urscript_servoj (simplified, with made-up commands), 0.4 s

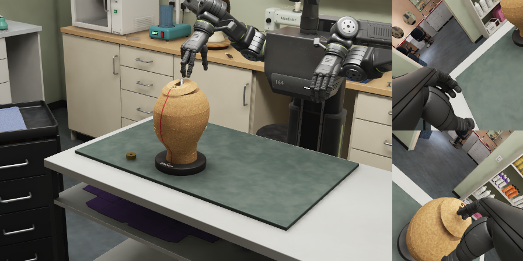R joints 132 25 -116 81 99 -67 53, 606 -102 1162, 0 0 -100, 100 1 0, 81, tips 13 -11 103, 20 88 105, 5 89 106, -8 33 55, -18 33 50. L joints 143 63 -118 121 -91 74 -123, 470 244 1123, 0 -1 -100, -100 -1 0, 45, tips 13 -10 104, 18 -68 105, 3 -68 106, -11 -69 102, -23 -70 91. Torso joints 674. Base. Camera 1912 843 1591, -76 -54 -36, -59 81 2
right: servoj([2.2989, 0.4338, -2.0242, 1.4176, 1.7201, -1.1696, 0.9289])
right: rq_move(0)
right: set_thumb([0.013, -0.011, 0.103])
right: set_index([0.020, 0.088, 0.105])
right: set_middle([0.005, 0.089, 0.106])
right: set_ring([-0.008, 0.033, 0.055])
right: set_little([-0.018, 0.033, 0.050])
left: servoj([2.4873, 1.1041, -2.0551, 2.1090, -1.5905, 1.2999, -2.1554])
left: rq_move(112)
left: set_thumb([0.013, -0.010, 0.104])
left: set_index([0.018, -0.068, 0.105])
left: set_middle([0.003, -0.068, 0.106])
left: set_ring([-0.011, -0.069, 0.102])
left: set_little([-0.023, -0.070, 0.091])
set_torso([0.674])
set_base([0.000, 0.000, 0.0000])

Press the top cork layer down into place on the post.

right: servoj([2.2964, 0.4392, -2.0273, 1.4273, 1.7130, -1.1632, 0.9345])
right: rq_move(2)
right: set_index([0.020, 0.089, 0.105])
right: set_middle([0.005, 0.090, 0.105])
right: set_ring([-0.009, 0.033, 0.055])
right: set_little([-0.018, 0.032, 0.050])
left: set_index([0.018, -0.069, 0.105])
left: set_middle([0.003, -0.069, 0.105])
left: set_ring([-0.010, -0.068, 0.102])
left: set_little([-0.023, -0.071, 0.091])
set_base([0.000, 0.000, 0.0001])
